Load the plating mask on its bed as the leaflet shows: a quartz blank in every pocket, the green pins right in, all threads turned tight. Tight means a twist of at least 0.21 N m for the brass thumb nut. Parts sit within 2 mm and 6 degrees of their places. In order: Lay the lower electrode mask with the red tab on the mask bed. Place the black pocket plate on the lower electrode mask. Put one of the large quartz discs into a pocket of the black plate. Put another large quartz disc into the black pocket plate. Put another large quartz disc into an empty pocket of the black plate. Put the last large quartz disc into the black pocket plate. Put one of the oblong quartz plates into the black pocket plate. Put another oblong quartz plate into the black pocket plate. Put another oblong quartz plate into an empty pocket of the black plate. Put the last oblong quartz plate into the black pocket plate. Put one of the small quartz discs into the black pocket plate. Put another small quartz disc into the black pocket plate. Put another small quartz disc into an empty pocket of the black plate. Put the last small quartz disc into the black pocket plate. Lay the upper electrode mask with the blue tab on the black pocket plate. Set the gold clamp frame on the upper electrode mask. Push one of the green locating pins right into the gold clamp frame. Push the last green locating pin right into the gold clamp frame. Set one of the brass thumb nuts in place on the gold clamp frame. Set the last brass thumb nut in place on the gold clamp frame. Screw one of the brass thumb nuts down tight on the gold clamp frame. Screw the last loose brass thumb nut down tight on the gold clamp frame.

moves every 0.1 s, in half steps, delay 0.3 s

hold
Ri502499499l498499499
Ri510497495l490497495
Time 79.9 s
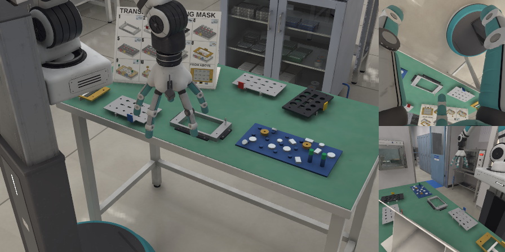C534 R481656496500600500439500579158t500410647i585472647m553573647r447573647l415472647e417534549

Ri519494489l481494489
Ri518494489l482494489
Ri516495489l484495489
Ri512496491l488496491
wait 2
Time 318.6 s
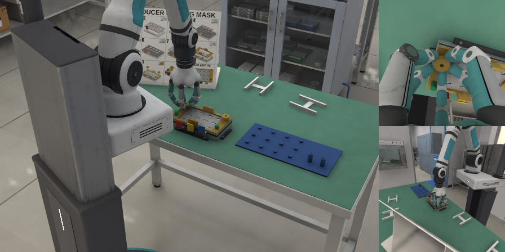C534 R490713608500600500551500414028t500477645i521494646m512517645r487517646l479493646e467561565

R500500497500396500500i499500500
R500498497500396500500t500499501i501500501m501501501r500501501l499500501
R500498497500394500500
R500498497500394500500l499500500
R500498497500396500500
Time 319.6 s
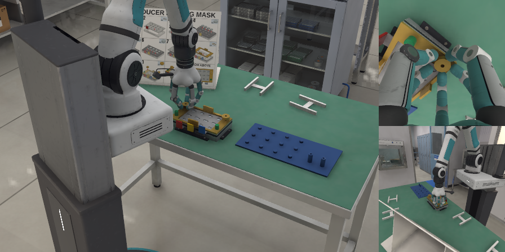C534 R490713608500600500558500581030t500477647i522493646m513518646r487519646l478493646e467561565

R498498499500396500500
R498498499500396500500
R500500497500394500500
R500500497500394500500
R501498498500396500500
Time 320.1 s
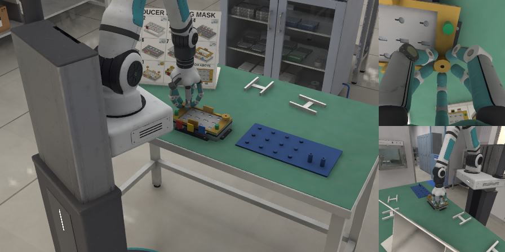C534 R490713608500600500464500593032t500476647i523493646m514519646r486519646l478493646e467561565

R500498497500396500500
R500498497500394500500
R500498497502394501500
R500498497503422500500
R500498497501466498500
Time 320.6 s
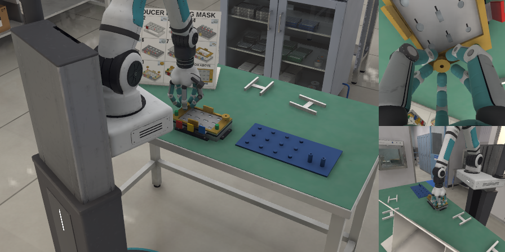C534 R490714608500600500402500521032t500476647i523493646m514519646r486519646l478493646e467561565

hold
hold
hold
hold
hold
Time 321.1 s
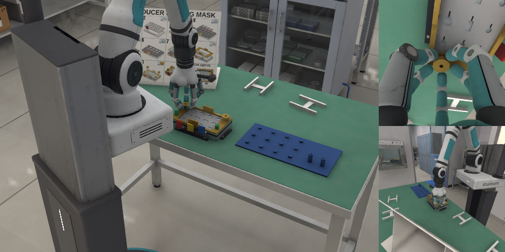C534 R490714608500600500403500476032t500476647i523493646m514519646r486519646l478493646e467561565

R500500497
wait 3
R500498497500502500500t500504500i497501500m498497500r502497500l503501500
R500498497500504500500t500505500i496501500m497496500r503496500l504501500
R500498497500504500500t500505500i496501500
R500498497500512500500t500505500i495501500m497496500l502501500
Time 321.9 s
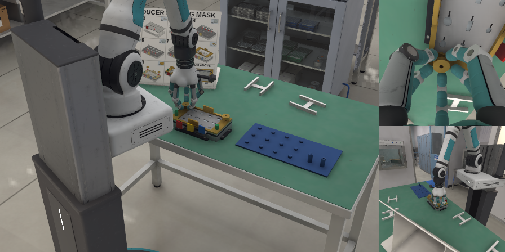C534 R490714608500600500403500477031t500477647i522493646m514519646r486519647l478493646e467561565

R500498497500548500500t500501500i495501500m497496500r500500499l499500500
R500500497500584500500t500502499i498501499m499498499r502497499l503501499
R500500497500600500500t500508495i491504494m494492494r507489494l511503494
R500498500500604500500t500514493i484506490m489486490r511483490l519505490
R500498497500606500500t500515491i481507487m486484487r513481487l522505487
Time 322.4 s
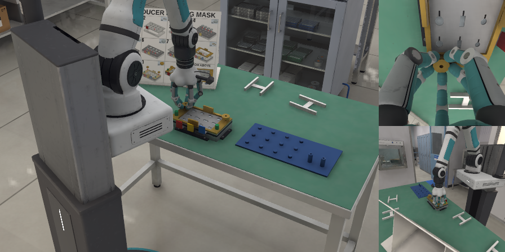C534 R490714607500600500401500512024t500480647i518493647m511515647r488518647l479494647e467561565

R500498497500606500500i481507488l521504488
R500498497500606500500t500514492r512482488
R500496497500604500500
R500496497500604500500l521503489
R503496497500606500500
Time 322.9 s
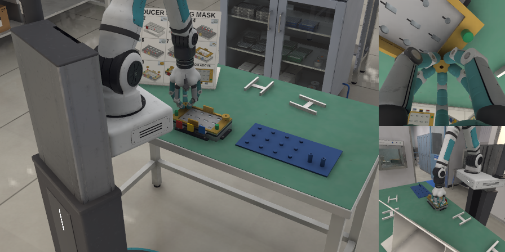C534 R490714608500600500456500590021t500482646i517495646m511514646r489516646l481495646e467561565

R501496496500606500500
R501496496500604500500
R501496496500604500500i481505489m485486488
R501496496500604500500
R501496496500606500500r511482488l521502488
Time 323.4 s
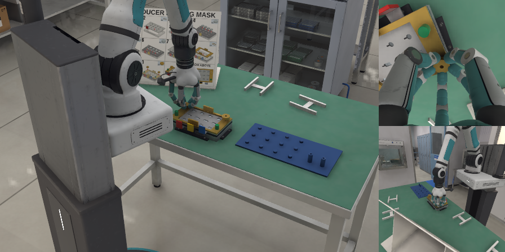C534 R490714608500600500550500586021t500482646i517495646m512514646r489516646l481495646e467561565

R501496496500606500500
R499496494500604500500
R499496494500604500500
R499496494500606500500i481507488m483487487l521502488
R499496494500606500500
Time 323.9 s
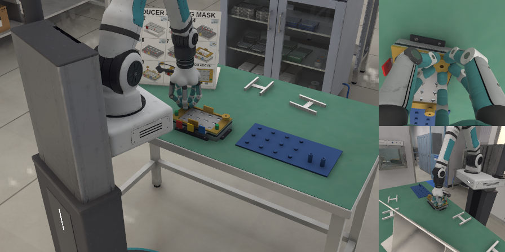C534 R490714608500600500600500506021t500482646i517494646m512513646r490516646l481495646e467561565

R498496496500606500500i481508488m482488488r508482489l521501488
R498496496500606500500
R501496496500606500500i482510488m480489487r506480488l519502489
R501496496500606500500
R499496494500606500500i483512488m478490487r504479488
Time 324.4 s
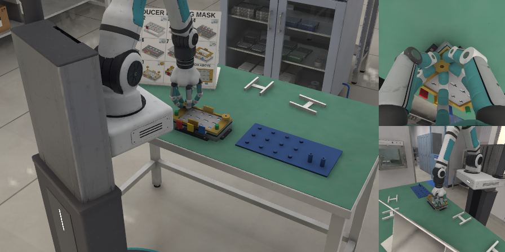C534 R490714608500600500560500420021t500482646i517492646m514512646r493517646l483493645e467561565

R499496494500606500500
R498496496500580500500i487513490m477493488r502477488l521500488
R495496496500538500500i489515491m475496488r499475488l523495488
Rt501513493i491517492r497473489l524491488
Rt501514492i491519491r495473488l524489487
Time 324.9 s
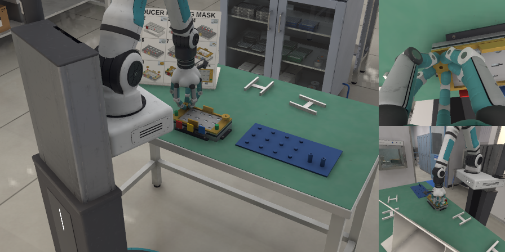C534 R491714608500600500474500403020t500483646i512490644m515508645r497519645l480499646e468561565

Rt501514492i491521491m479492488r495474489l525489488
Rt501514493i491519491m482490489r497476489l524492488
Rt500507496i494507496m492495495r500488495l511499495
R497494497t500500499i499499500m501500500r501500500l500502500
Rt500499500i500499500r500501500
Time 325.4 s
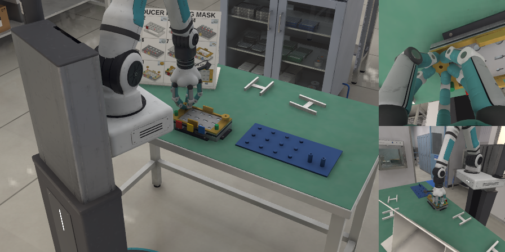C534 R490714608500600500471500404020t500482646i513490645m510514645r496518645l480496646e467561565

R498494499500502500500i501501500m500501500r499500500l499501500
R500484497t500500499i501501499r498500499l499500499
R500470497t500499499i501501499m500501499r498500499l498499499
R502462494500488500500t500496500i504500500m502503500r496503500l496498500
R506462492500468500500i506501501m502504500r493502501l497497500
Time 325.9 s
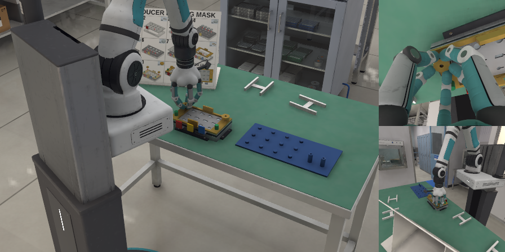C534 R490712608500600500469500405024t500480646i515488645m513515646r496520645l479498646e467561564

R513466490500442500500t500497501i507503502m502504501r492501502l499497501
R517474489500420500500t500498500l500497501
R520482485500408500500i503502501m501502501r496499501
R521486484500406500500t500499500i502501500
R520488483500404500500
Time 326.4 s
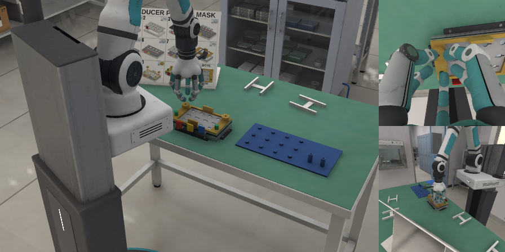C534 R493704606500600500509500400032t500476647i522491646m514519646r488521646l476494646e464556556

R518490484500404500500r499500500
R520492485501406498500
R520492485501406498500
R518494484500404500500
R521496484500404500500
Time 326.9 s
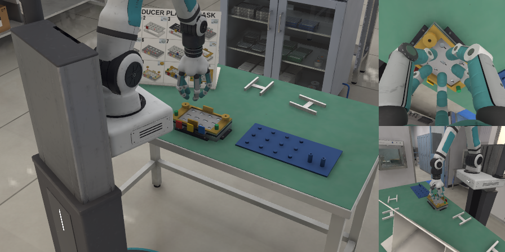C534 R498701602500600500584500445034t500475646i523492646m515520647r486520647l476493647e465555553

R521496484500404500500
R518496484500406500500
R518496484500406500500
R520498485501404498500
R520498485501404498500
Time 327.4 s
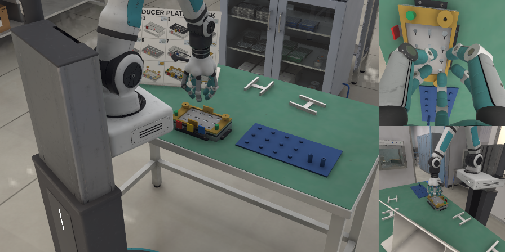C534 R504700599499600500595501532034t500475646i523492646m515520647r485520647l476493647e467555551

R518498484498404499500
R520498483498406499500
R521500484500406500500
R520502485500404500500
R518502484500404500500
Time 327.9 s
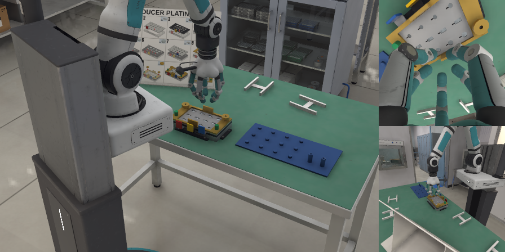C534 R509700595500600500534500594034t500475646i523492646m515520647r485520647l476493647e469555550

R518500484501406498500
R521502484501406498500
R521504484500404500500
R520504485500404500500
R518506484500406500500
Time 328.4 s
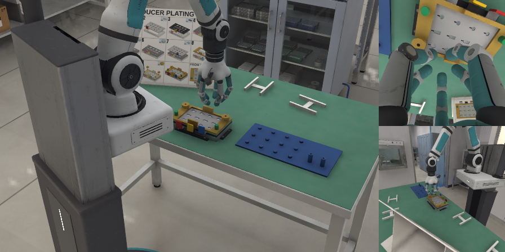C534 R515701591500600500448500585034t500475646i523492646m515520647r485520647l476493647e472556549

R518508484501406498500
R518508484501404498500
R518512484500404500500
R518516484500408500500
R516522487501428498500
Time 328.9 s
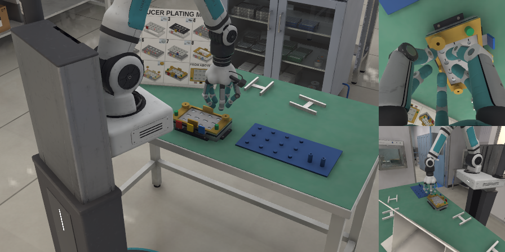C534 R520703588500600500401500512034t500475646i523492646m515520647r485520647l476493647e475557549

R511522491501450498500
R505514494500474500500
hold
hold
R497500497m499500500r500499500l501500500
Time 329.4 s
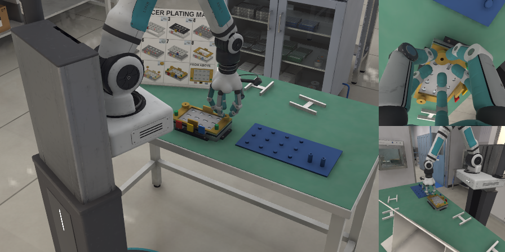C534 R524708586499600500411500455034t500475646i523492646m515520647r485520647l476493647e480560551

R497514497t500501500i499501500
R498528496
R498522496
R500506497500500497500
hold
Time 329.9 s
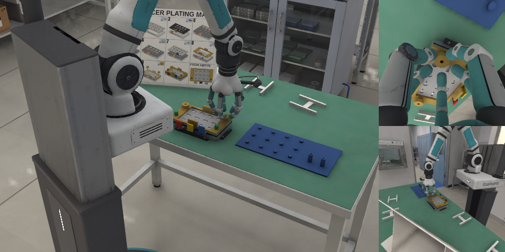C534 R524712585499600500411499455033t500476646i523492646m514520647r485519647l477493647e482562553

hold
R500498497500504500500t500501500i499500500m499498500r502499500l502500500
Rt500505500i496501500m497496500r503496500l505501500
R498498499502504501500m497496500r503496500
R498498499502512501500t500505500i496502500m497495500r503495500l505502500
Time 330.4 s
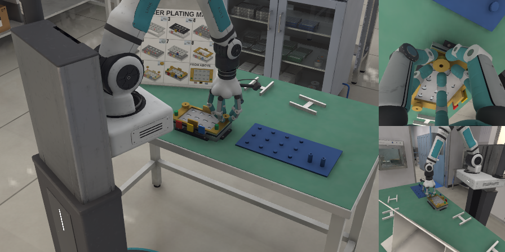C534 R524713585501600500410500456032t500476646i522493646m514520647r486519647l477493647e483562553

R500500497500548500500t500499500i496502500m497495500r503495500l500500499
R500500497500586500500t500501499i499501500m499498499r501499499l503501499
R500500497500602500500t500506497i494502497m495494496r504494496l509502496
R500500497500606500500t500511495i489503494m492491493r507490493l514504493
R500500497500606500500t500512494i486504492m489487491r509486491l517504491
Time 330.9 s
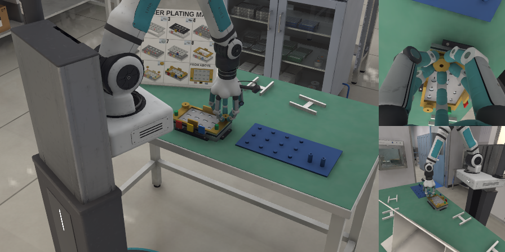C534 R524713585500600500400500490024t500479647i519494647m512515648r489515648l479494647e483562553

R500498497500606500500
R500498497500604500500m489488491
R500498497500604500500
R500498497500606500500
R500498497500606500500
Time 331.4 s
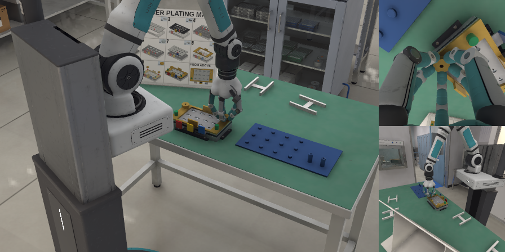C534 R524713585500600500438500578022t500481646i517495646m512515647r489515647l481494647e483562553

R500498497500606500500
R498498496500606500500
R499498494501606498500
R499498494501604498500
R498498496502604501500
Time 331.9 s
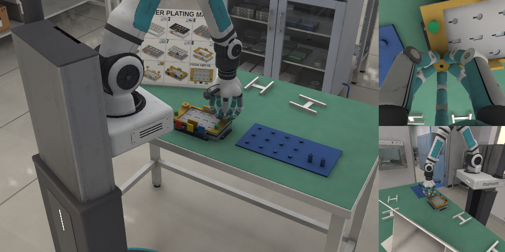C534 R524713586500600500532500595022t500481646i517495646m511515647r489515647l481494647e483562553

R498498496502606501500
R498498496500606500500
R498498496500606500500
R498498496502606501500
R498498496502606501500t500510495i486502492m488489491l515505492
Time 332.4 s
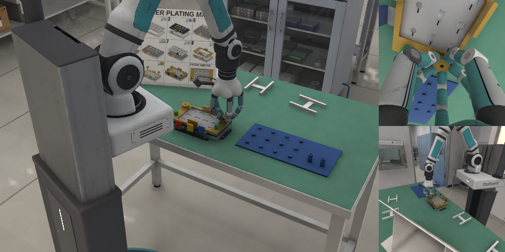C534 R524713586501600500597499525022t500481646i518495646m512515647r489515647l482494646e483562553

R498498496500606500500
R498498496500604500500
R498498496500604500500
R498498496500606500500
R497498497500606500500
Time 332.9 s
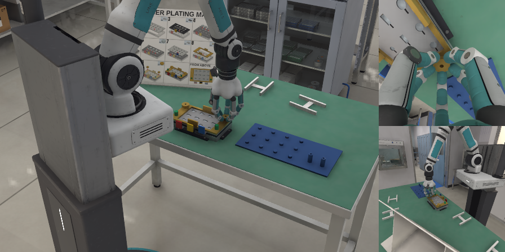C534 R524713585500600500574500433022t500481646i518494646m511515647r490515646l482494646e483562553

R497498497500606500500
R500498497500606500500
R500498497500604500500
R500498497501604498500
R500498497501578498500
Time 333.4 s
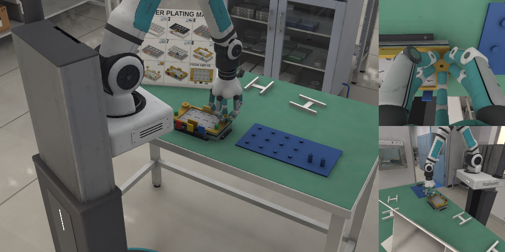C534 R524713585500600500483500401021t500481646i517494646m511515647r490515646l482494647e483562553

R498498499500536500500
hold
R500498497
Rt500508496i490502495m490491493r506489493l512504494
Rt500504498i495501498m495496497r503494497l506502497
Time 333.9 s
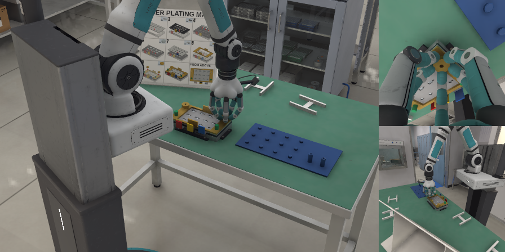C534 R524713585500600500434500425021t500481646i517494646m511515646r490515646l482494647e483562553

R500498497500496500500t500500499i499500500m500499500r501500500l501500500
R500498497500494500500t500499500i501500500m500501500r500501500l499500500
R500498497500494500500m500501500
R498500499500468500500i501500499m500501499r500501499l500500499
R498500499500428500500t500499499i501499499m501501499r499501499l499500499
R500498497500402500500t500497500i502498500m502502500r498502500l498499500
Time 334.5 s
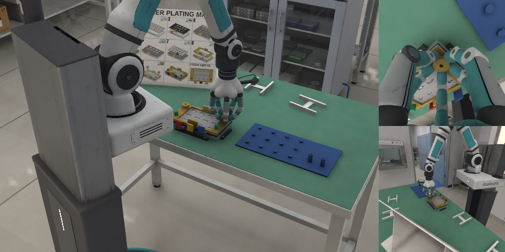C534 R524713585500600500437500423025t500479647i519494646m512516647r488516647l480493647e483562553

R500498497500396500500i502498500
R500498497500394500500t500499500i501499500
R500498497502394501500m501501500r499502500l499500500
R500498497502394501500i501500500
R500498497500394500500
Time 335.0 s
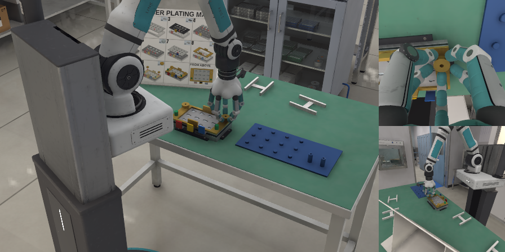C534 R524713585500600499517499401030t500476646i522492646m514518647r487518647l478492647e483562554

R498498499500394500500
R498500499500394500500t500499501
R500500497500394500500
R500498497500394500500
R501498498500394500500
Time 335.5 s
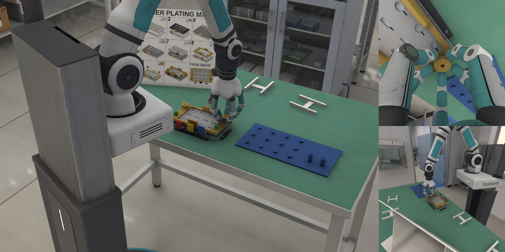C534 R524713585500600500592500461032t500476646i523492646m514519647r486519647l477493647e483562553

R500498497500396500500
R500498497500396500500
R498498499500394500500
R498498499500394500500
R500498497500394500500
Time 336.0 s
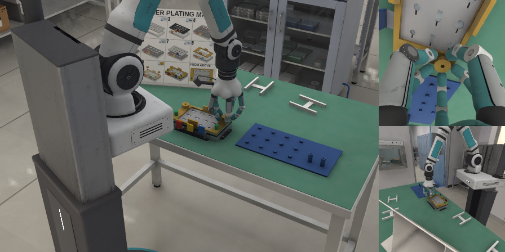C534 R524713585500600500583500556032t500476647i523492646m514519647r486519647l477493647e483562553

R500498497500394500500
R501500498500394500500
R501500498500394500500
R500498497500394500500
R497498497500394500500
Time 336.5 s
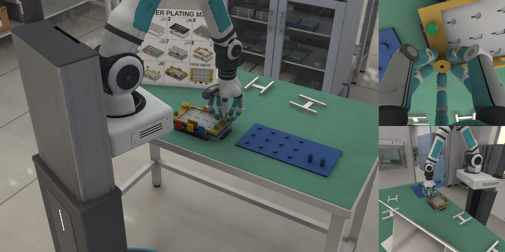C534 R524713585500600500497500600032t500476647i523492646m514519647r486519647l477493647e483562553

R498498499500394500500
R500498497500394500500
R500498497500394500500
R500498497500394500500
R498498499500394500500
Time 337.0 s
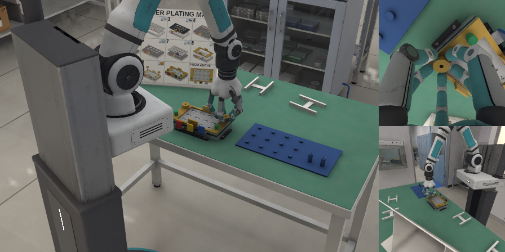C534 R524713585500600500414500551032t500476647i523492646m514519647r486519647l477493647e483562553

R498498499500396500500
R500500497501408498500
R500500497501448498500
R500498497500484500500
hold
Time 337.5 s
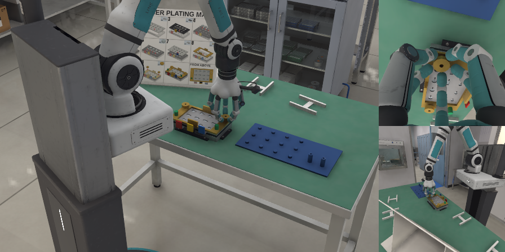C534 R524713585500600500409500459032t500476647i523492646m514519647r486519647l477493647e483562553

hold
R500498497500502500500t500503500i499501501m498498500r501498500l503501500
R500498497500504500500t500506500i496501501m497496500r503496500l505502500
R500498497500506500500t500506500m497496500l505502500
R500498497500514500500t500506500i494502500m497496500r503496500l505502500
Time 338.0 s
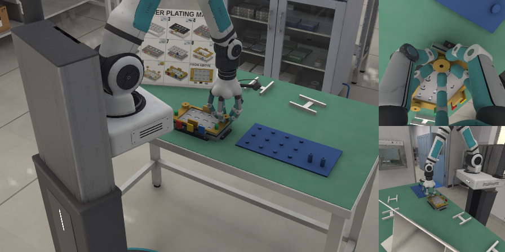C534 R524713585500600500412500453031t500476647i523492646m514519647r486519647l478493647e483562553

R498500499500548500500t500500499i494502499m497496500r500500499l501500499
R500500497502584501500t500504498i497501498m498498498r502497498l504501498
R500500497502602501500t500508496i492503495m494494495r505492495l509502495
R498500499500606500500t500512494i487505492m492489492r508487493l515504492
R498498499500606500500t500513493i485506491m490487491r510485491l518504490
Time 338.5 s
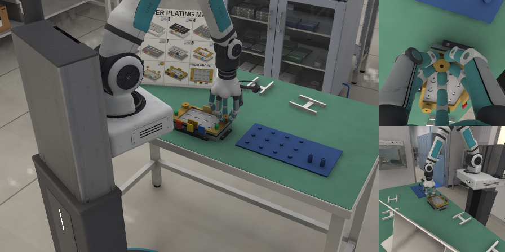C534 R524713585500600500401500487024t500480647i518493648m511515647r488517647l480494647e483562553

R500498497500606500500t500512494r509486492l517503491
R500498497500606500500
R498498499500606500500
R500498497500606500500
R500498497500606500500
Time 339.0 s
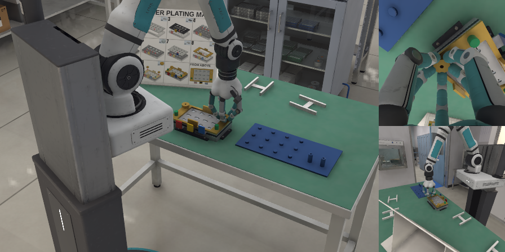C534 R524713585500600500436500577021t500482647i517493646m511515646r489516646l482495646e483562553

R500498497500606500500
R500498497500606500500
R500498497500606500500i486507492l517502491
R500498497500606500500
R500498497502606501500
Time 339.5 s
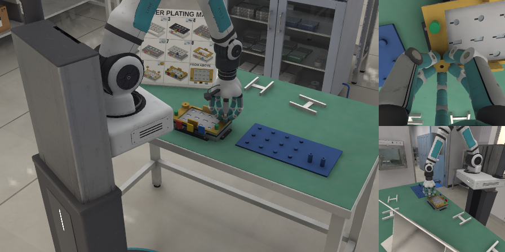C534 R524713585500600500530500595021t500482647i517493646m511515646r489516646l482495646e483562554

R500498497502606501500
R500498497500606500500
R500498497500606500500i486508492m489488492l517501492
R498498496500606500500
R498498496500606500500
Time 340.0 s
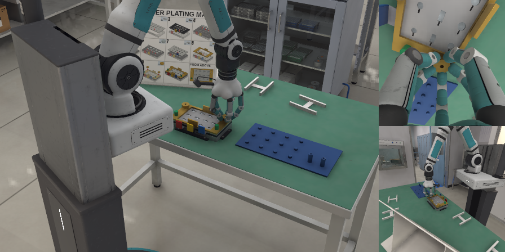C534 R524713586500600500596500526021t500482647i518494646m511515646r489516646l482495646e483562554

R500498497500606500500
R498498496500606500500
R498500496500606500500
R498500496500606500500
R498498496500606500500
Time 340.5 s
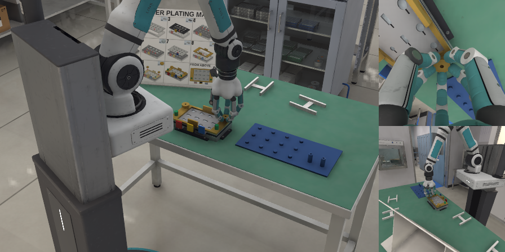C534 R524713586500600500574500433021t500482647i518494647m511515647r489516646l482495647e483562554

R498498496500606500500
R498500496500606500500
R498500496500606500500
R498498496500606500500
R498500496500578500500
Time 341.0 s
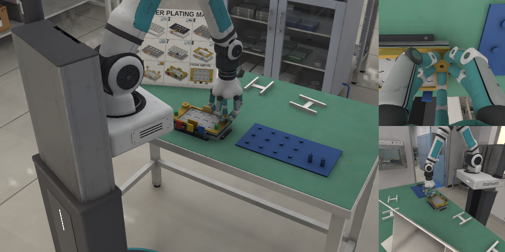C534 R524713585500600500484500401021t500482647i518494647m511515646r489516646l482495647e483562554

R498500496500536500500
hold
hold
R497498497500496500500t500508496i490505495m492491494r507491495l512502494
R497498497500494500500t500502499i497501499m498497499r502497499l504501499
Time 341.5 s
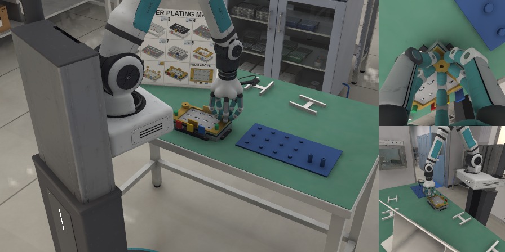C534 R524713585500600500434500425021t500482647i518494647m510515646r488516646l482494647e483562553

R498500496500494500500t500499500i501500500m500501500r499500500l499500500
R498500496500486500500
R498500499500450500500t500500499m501501499r500501499l500500499
R498500499500414500500t500500499i501500499l500500499
R500498497500398500500t500498500i503499500m503503500r499504500l497499500
